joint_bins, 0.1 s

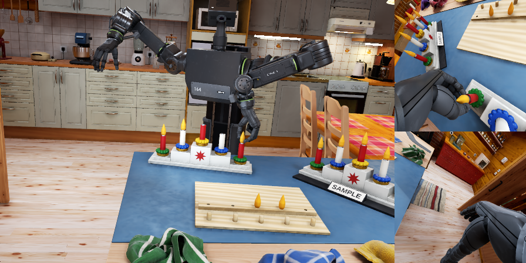R joints -14 128 26 114 101 -53 45, 494 -283 336, 0 0 -100, 100 0 0, 81, tips 13 -10 103, 18 89 104, 3 90 105, -11 90 102, -24 88 86. L joints 127 56 -138 130 89 -79 156, 390 254 127, 0 -37 -93, 1 -93 37, 13, tips 13 -26 104, 19 -52 104, 5 -51 104, -8 -34 54, -18 -32 48. Torso joints 709. Base. Camera 1595 602 480, -88 -39 -26, -42 90 7

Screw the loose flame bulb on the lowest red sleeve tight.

128 128 128 128 128 128 128 255 128 128 128 128 128 128 128 128 128 128 128 128 128 128 128 131 134 125 130 119 136 84 0 128 128 128 128 128 128 128 128 128 128 128 128 128 128 128 128 128 128 128
